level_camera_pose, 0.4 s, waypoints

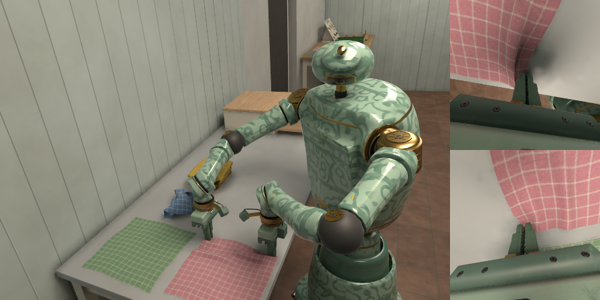R -129 765 919, 0 100 -2, -44 -2 -90, 4. L 77 763 815, -2 100 -2, 46 3 89, 2. Base. Camera 1558, -4 43 90, 100 9 0
R468691480500600498456498410004 L519691454498600498546503589002 B500500500

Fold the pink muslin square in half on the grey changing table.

R467692479500600498456498410000 L519691454498600498546503589005
